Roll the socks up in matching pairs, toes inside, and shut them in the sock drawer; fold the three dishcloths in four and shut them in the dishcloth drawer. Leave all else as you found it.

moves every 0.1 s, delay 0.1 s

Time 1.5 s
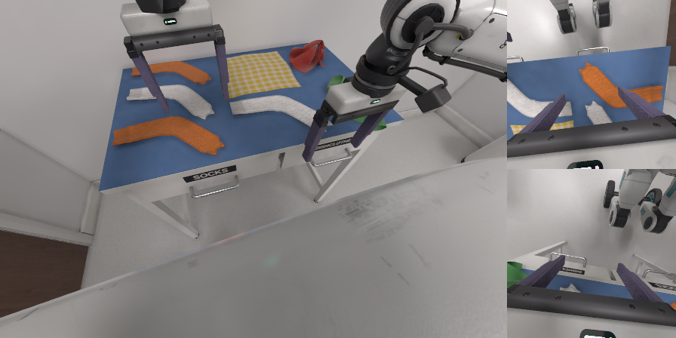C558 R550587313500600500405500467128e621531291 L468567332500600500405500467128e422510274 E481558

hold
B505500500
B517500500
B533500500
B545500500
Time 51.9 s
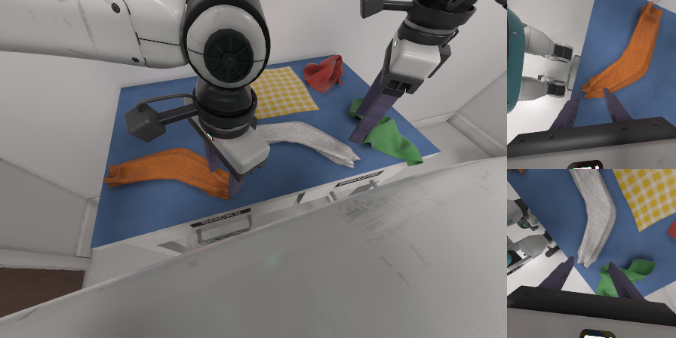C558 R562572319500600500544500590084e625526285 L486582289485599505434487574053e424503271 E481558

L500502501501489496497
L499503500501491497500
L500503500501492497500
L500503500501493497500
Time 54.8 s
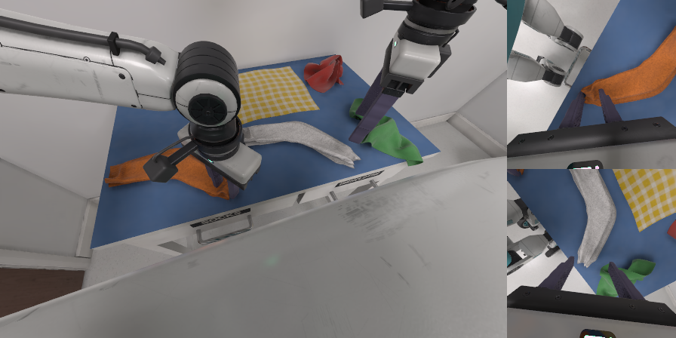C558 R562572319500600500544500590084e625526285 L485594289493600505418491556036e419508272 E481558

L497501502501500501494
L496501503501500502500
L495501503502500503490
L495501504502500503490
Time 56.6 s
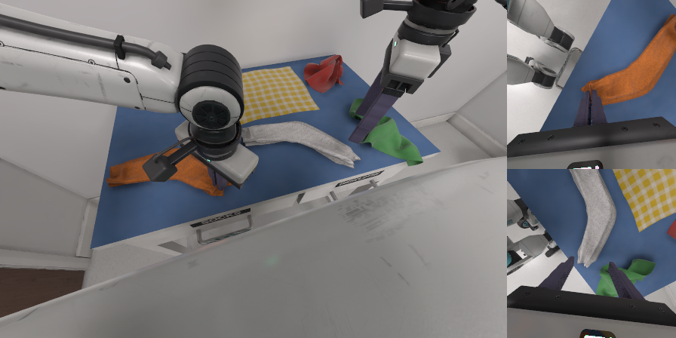C558 R562572319500600500544500590084e625526285 L482594292486598510419482555004e420506271 E481558

L508502494499500498540
L507502495499500498540
L505500497499500498533
L505498497498502499500
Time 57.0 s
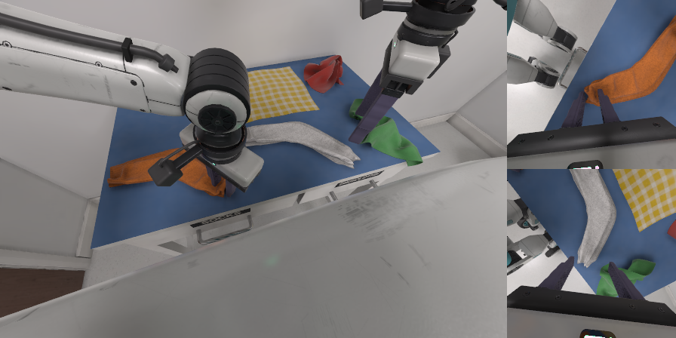C558 R562572319500600500543500590084e625526285 L484594290487599509418484555041e422506272 E481558

L502494499499505500508
L499487501500508501500
L497484502500510502508
L497486502499511503500
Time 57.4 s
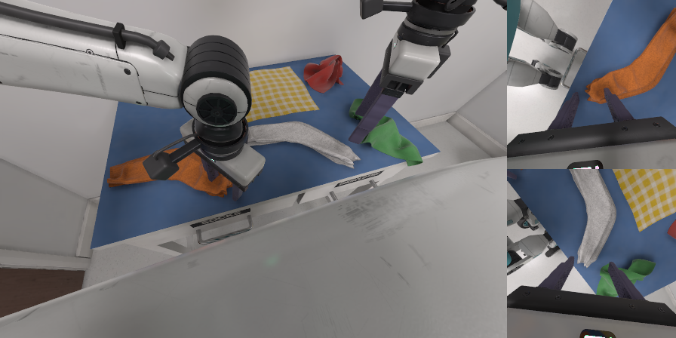C558 R562572319500600500544500590084e625526285 L485592289488599508421485560061e421505272 E481558

L498490502499512503500
L499495501499512503500
L499498501499512505503
L499500501498512506500
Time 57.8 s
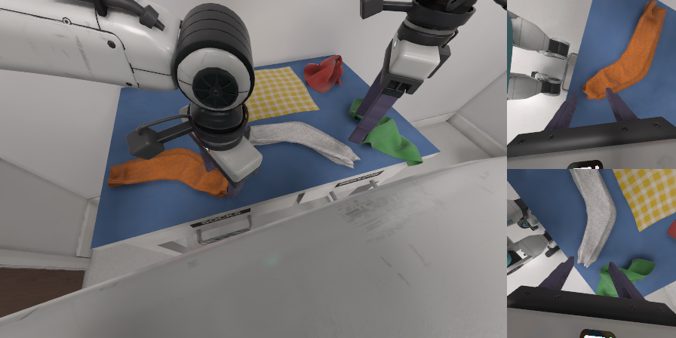C558 R562572319500600500544500590084e625526285 L484586290485598510436483575069e422504271 E481558

L499500501497513506500
L499501500497514506500
L500501500498515506503
L500500500498515506500e512496501
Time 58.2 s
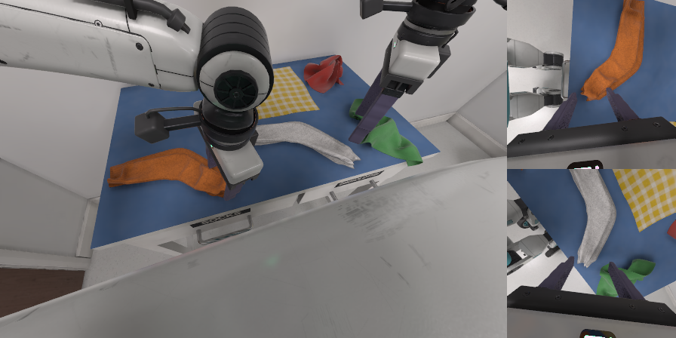C558 R562572319500600500544500590084e625526285 L483586291478597510454481587072e426504273 E481558

L499500500497515507500
L499500500497516507500
L500500500497517507500
L500500501498517507500
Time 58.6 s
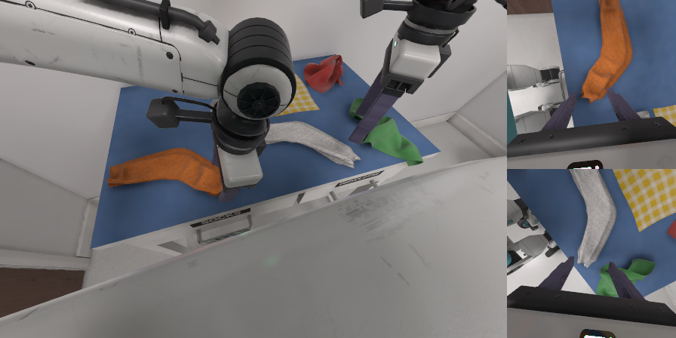C558 R562572319500600500544500590084e625526285 L483586291471595512479481596075e431503273 E481558

L500500501498516507504
L499501500497516507500
L499501500497516507505
L500501500497516507500
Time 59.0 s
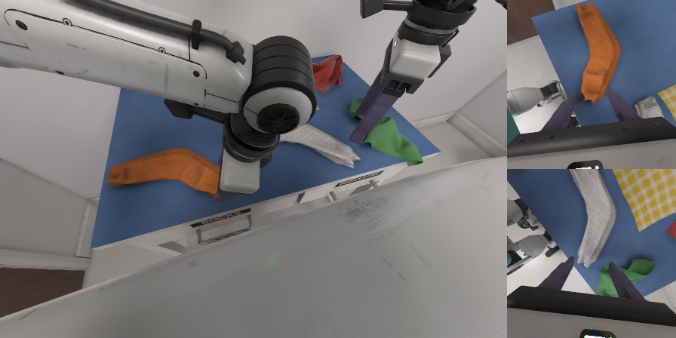C558 R562572319500600500544500590084e625526285 L483586291464592516506485599075e435503274 E481558

L500500500498515507506
L499500500498514506500
L499500501498513505508
L500500501498513505500
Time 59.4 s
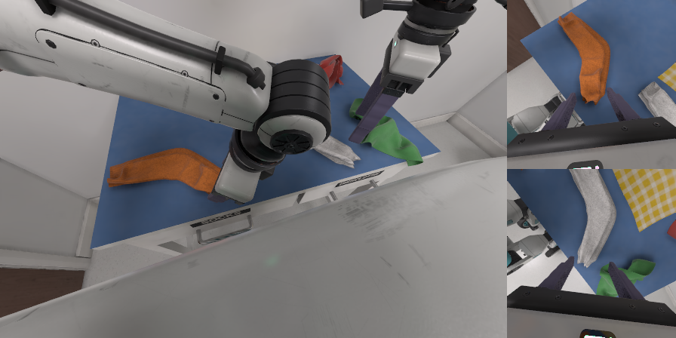C558 R562572319500600500544500590084e625526285 L483586291459589522530491595079e439503275 E481558

L500500500498512505500e507496499
L499501500498510505500
L499501501498509504500
L499501501499508503500
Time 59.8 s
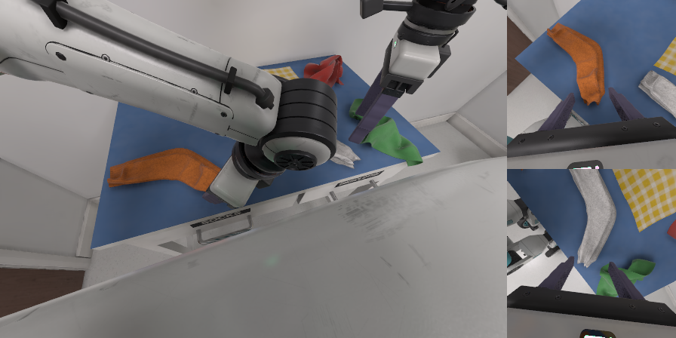C558 R562572319500600500544500590084e625526285 L483587291457586527548497588083e441502275 E481558

L499501500499506503503
L499502501501503503500
L498503502502501503500
L498506501502500504500
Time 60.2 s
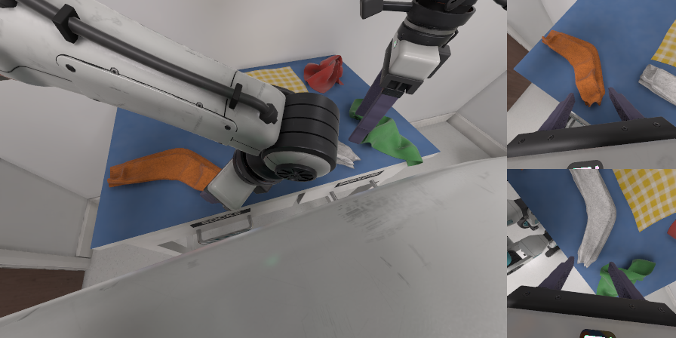C558 R562572319500600500544500590084e625526285 L482587291455584530556500583083e443502275 E481558

L498508502502500504500
L497509502502500503500
L497508502502500502500
L498507501502500502500
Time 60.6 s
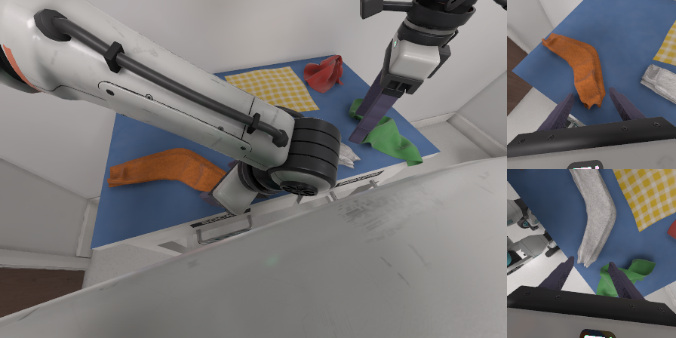C558 R562572319500600500544500590084e625526285 L481590292451581532556501583086e447504275 E481558

L499506501
hold
hold
hold
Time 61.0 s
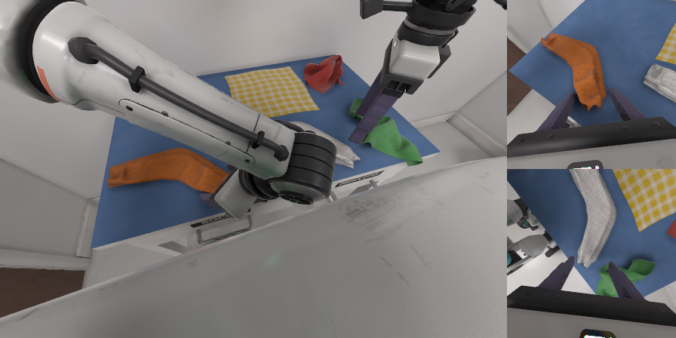C558 R562572319500600500544500590084e625526285 L480593293449579534556500583086e448505276 E481558

hold
L500500499500500500497
L501500499500500500496
hold
hold
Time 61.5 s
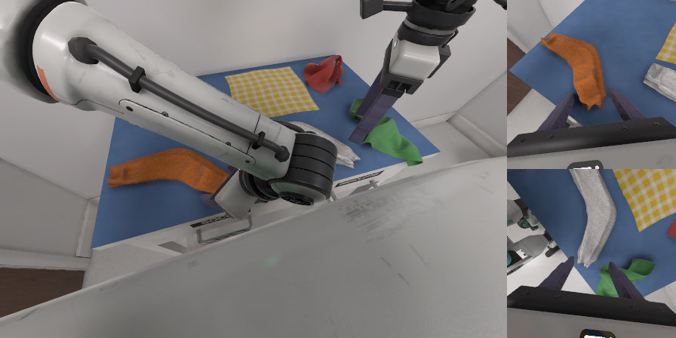C558 R562572319500600500544500590084e625526285 L481593293449579534556500583083e448505276 E481558

L500500500500500500497
hold
L500500500500500500497
hold
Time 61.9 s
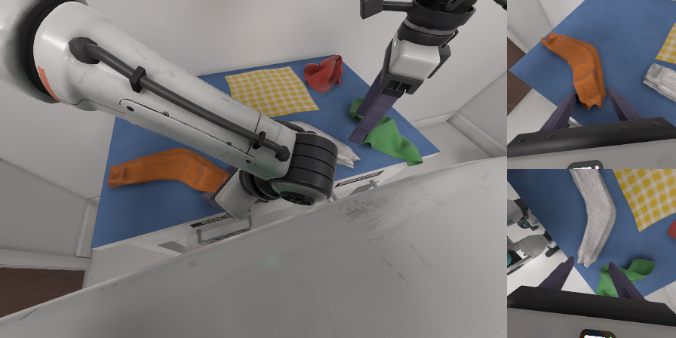C558 R562572319500600500544500590084e625526285 L481593293449579534556500583076e448505276 E481558

L500500500500500500497
hold
L500500500500500500497
hold
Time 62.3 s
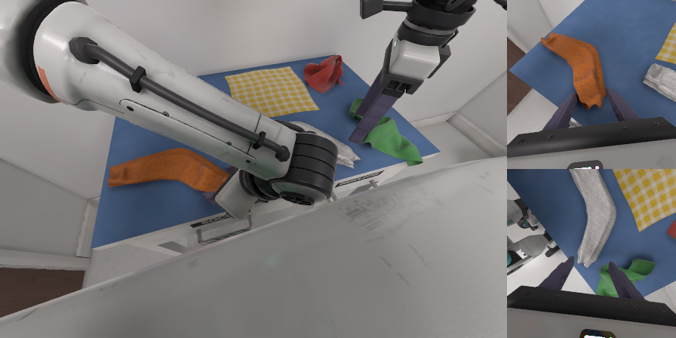C558 R562572319500600500544500590084e625526285 L481593293449579534556500583073e448505276 E481558

L500500500500500500497
hold
L500500500500500500497
hold
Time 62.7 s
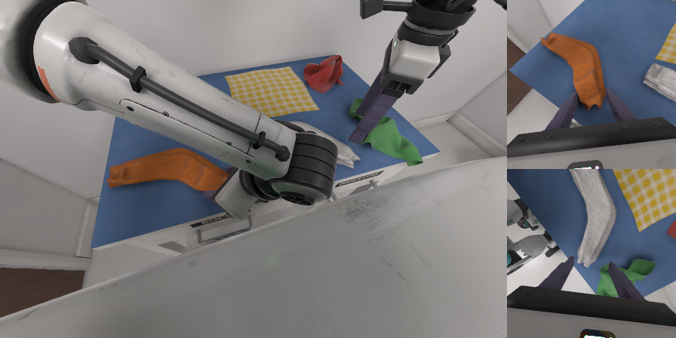C558 R562572319500600500544500590084e625526285 L481593293449579534556500583064e448505276 E481558

L500500500500500500497
hold
L500500500500500500497
hold
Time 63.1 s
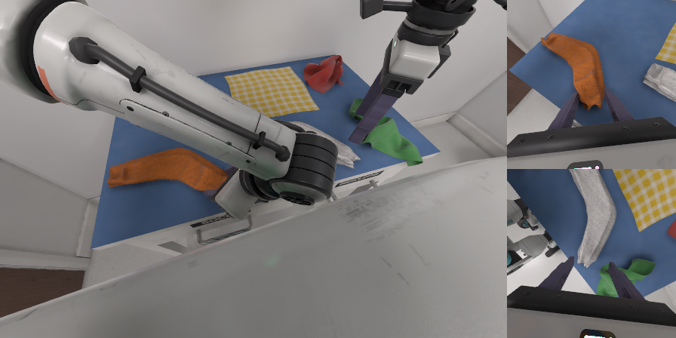C558 R562572319500600500544500590084e625526285 L481593293449579534556500583061e448505276 E481558

L500500500500500500497
hold
L500500500500500500497
hold
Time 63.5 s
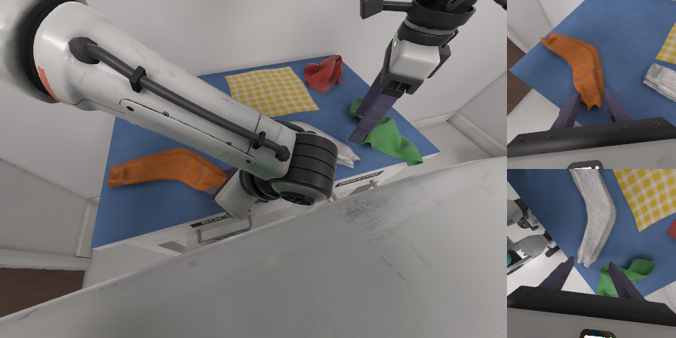C558 R562572319500600500544500590084e625526285 L481593293449579534556500583053e448505276 E481558

L500500500500500500497
hold
L500500500500500500497
hold
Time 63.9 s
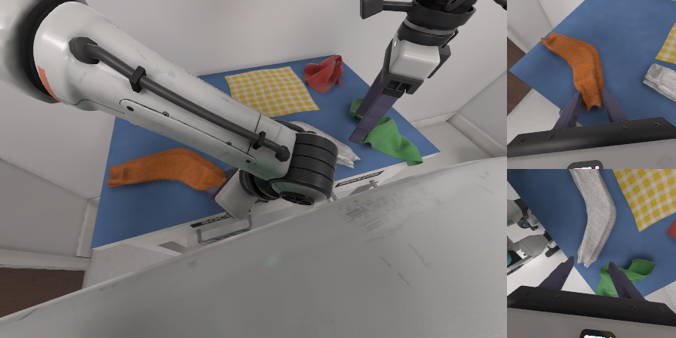C558 R562572319500600500544500590084e625526285 L481593293449579534556500583050e448505276 E481558

L500500500500500500497
hold
L500500500500500500497
hold
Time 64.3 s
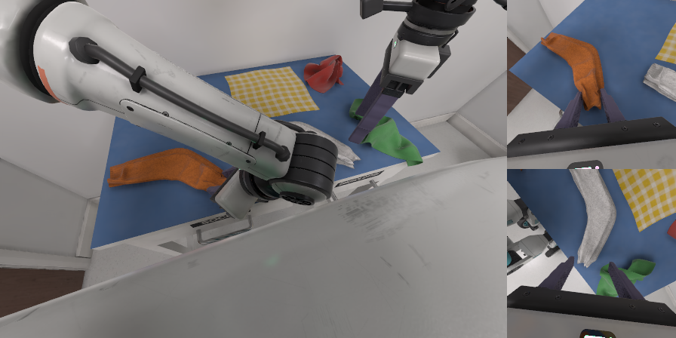C558 R562572319500600500544500590084e625526285 L481593293449579534556500583041e448505276 E481558

L500500500500500500497
hold
L500500500500500500497
hold
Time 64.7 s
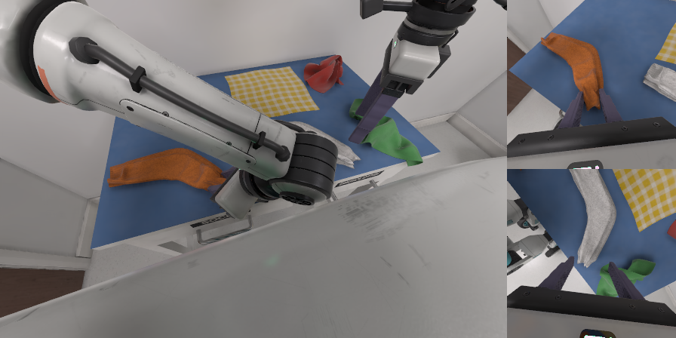C558 R562572319500600500544500590084e625526285 L481593293449579534556500583038e448505276 E481558

L500500500500500500497
hold
L500500500500500500497
hold
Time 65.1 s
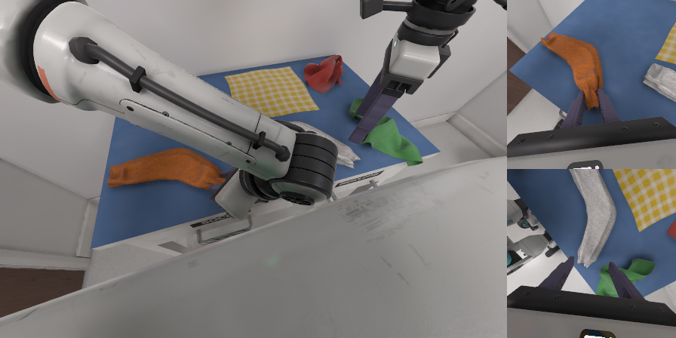C558 R562572319500600500544500590084e625526285 L481593293449579534556500583029e448505276 E481558

L500500500500500500497
hold
L500500500500500500497
hold
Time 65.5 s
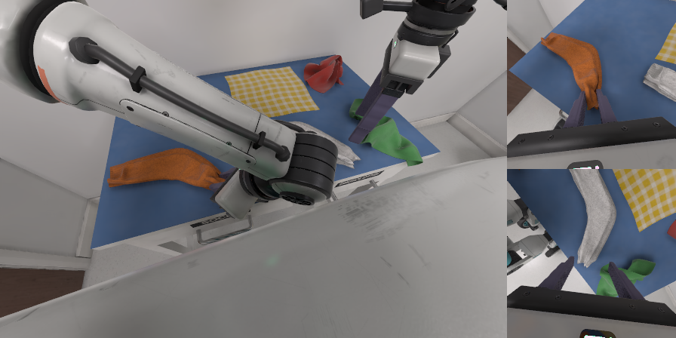C558 R562572319500600500544500590084e625526285 L481593293449579534556500583023e448505276 E481558

L500500500500500500497
hold
L500500500500500500497
hold
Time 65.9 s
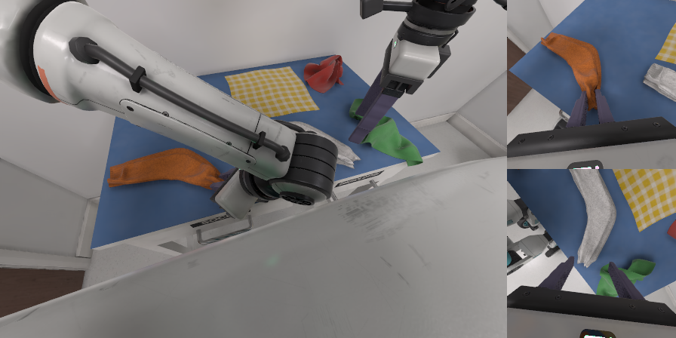C558 R562572319500600500544500590084e625526285 L481593293449579534556500583020e448505276 E481558

L500501500500500500497
hold
L500500500500500500497
hold
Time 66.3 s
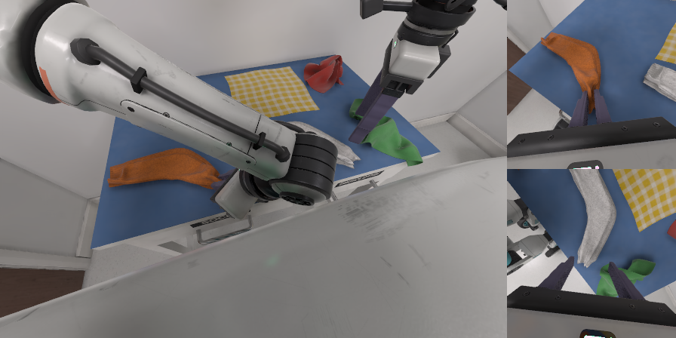C558 R562572319500600500544500590084e625526285 L481593293449579534556500583012e449505276 E481558

L500500500500500500497
hold
hold
hold
L500497499498500497500
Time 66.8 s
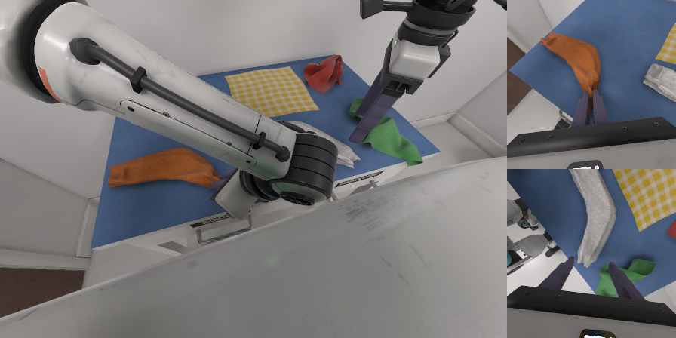C558 R562572319500600500544500590084e625526285 L481593293449579534556500583008e449505276 E481558

L501494499495500494500
L500492500494500491500
L501491500493500489500
L501491500492500489497
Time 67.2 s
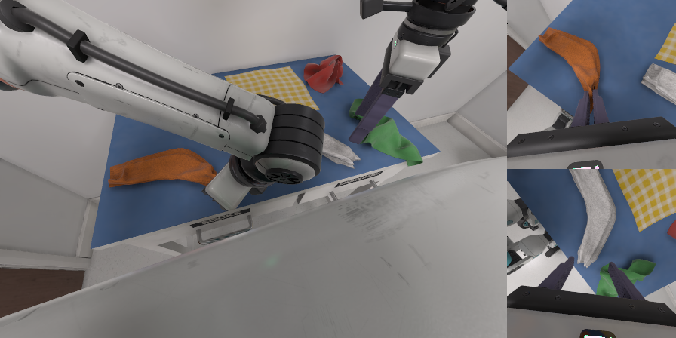C558 R562572319500600500544500590084e625526285 L481590292458586528556500583008e441504275 E481558

L500492500492500489500
L499493500493500489500
L499493500493500489500
L499493501492500489500
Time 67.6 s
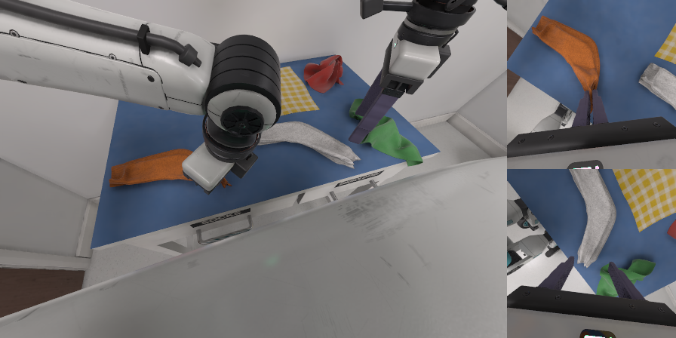C558 R562572319499600500544500590084e625526285 L481586292474595518556500583006e427505273 E481558

L499494501492500489500
L498494501492500488500
L497494502492500488500
L497496502491500488500e476511491
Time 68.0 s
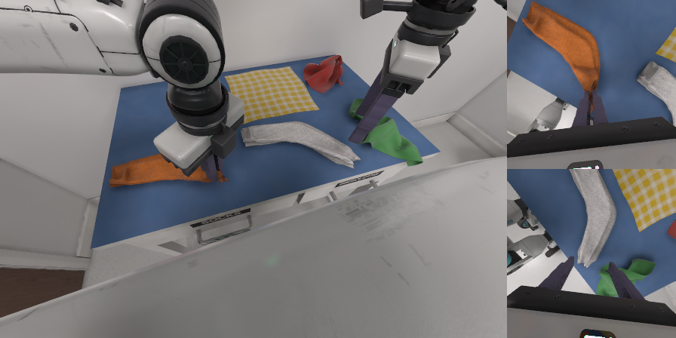C558 R562572319499600500544500590084e625526285 L480583293492600506556500583006e415510270 E481558

L497496502491500488500
L496497502492499488500
L496499503492499488500
L497499503492500488500
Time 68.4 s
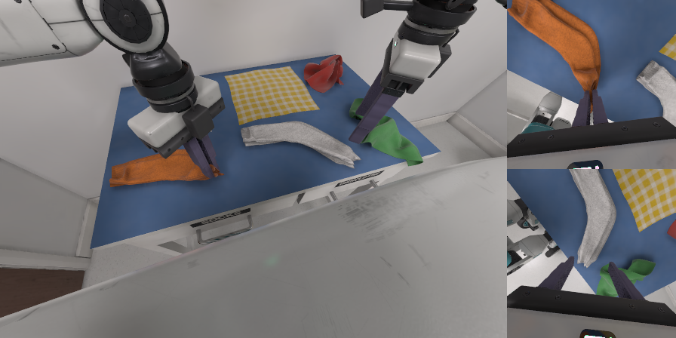C558 R562572319500600500544500590084e625526285 L478582294511599493556500583006e405515266 E481558

L497500502492500488500
L496501502492500488500
L495501503491500488500
L495500504491500487500
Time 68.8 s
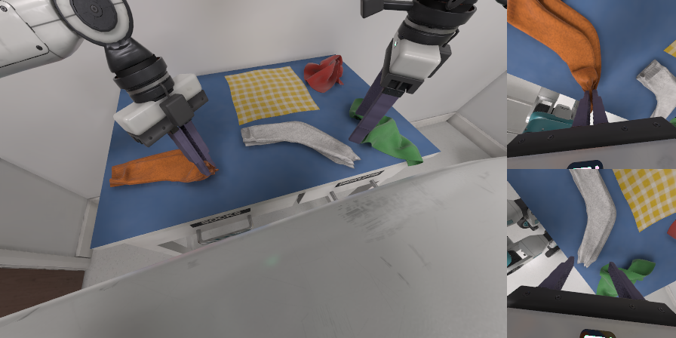C558 R562572319500600500544500590084e625526285 L477582295529594480556500583006e398524263 E481558

L495500504492500487500
L494501503492500488500
L494501503492500489500
L495501504493500489500
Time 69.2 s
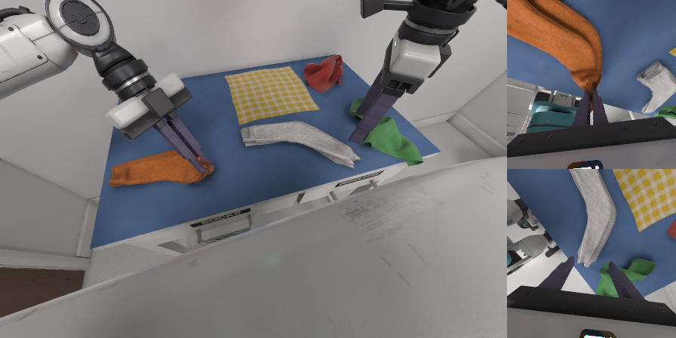C558 R562572319500600500544500590084e625526285 L475582296545584470556500583006e394532261 E481558

L495502504493500490500e500511500
L494504504493500491500
L494505504493500490500
L493507505494500490500
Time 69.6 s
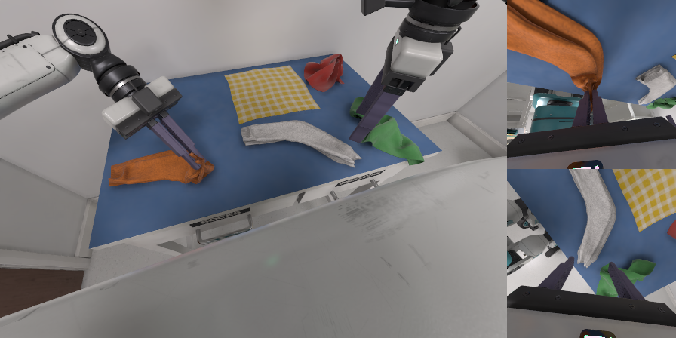C558 R562571319500600500544500590084e625526285 L472582298559570460556500583006e394538261 E481558

L493509505494500492500
L495509504495500493500
L496507503496500495500
L497504501498500497500
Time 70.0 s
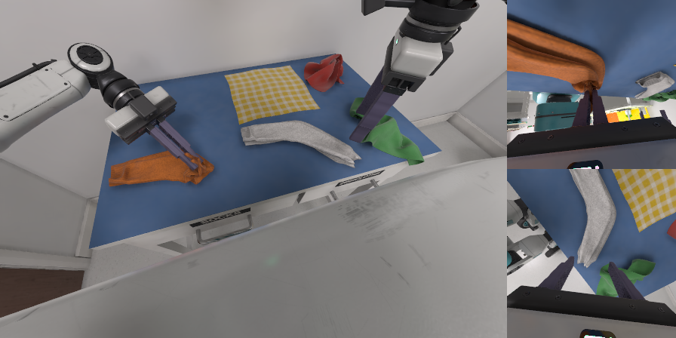C558 R562571319500600500544500590084e625526285 L469585300567559455556500583006e396545261 E481558

hold
hold
hold
L497501502
L495502504
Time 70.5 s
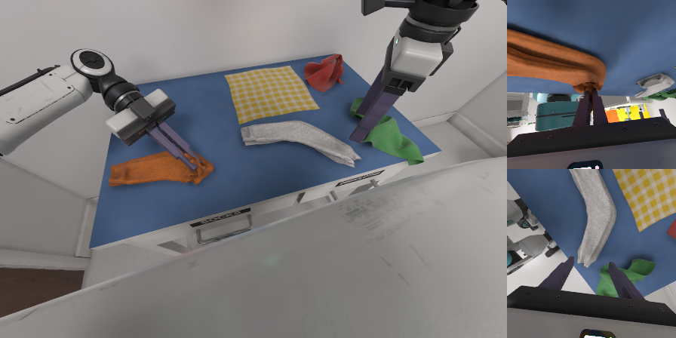C558 R562571319500600500544500590084e625526285 L469586300568557454556500583006e396546261 E481558

L494502505499500499500
L493502505
L493503504
L494504504
